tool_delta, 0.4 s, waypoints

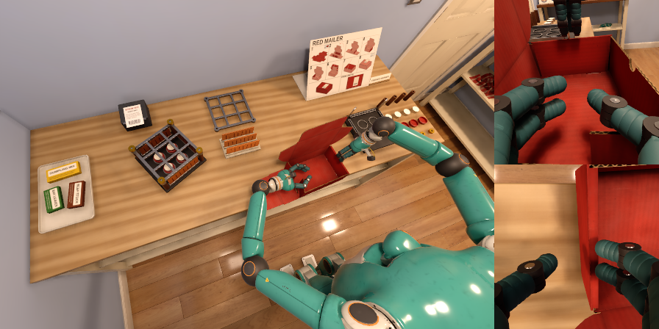R 518 874 443, -12 99 -4, -91 -13 -39, 33, tips 0 -26 146, 12 24 146, -12 24 146. L 337 893 360, 91 19 38, 36 13 -93, 18, tips 0 18 145, 12 -17 146, -12 -17 147. Base. Camera 974, 8 91 40, 100 -8 0

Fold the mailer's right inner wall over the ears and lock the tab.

R499494525498500500501t500500500i500500499m500499499 L494502501500501500502t500502500i500500500m500499500 B500500500
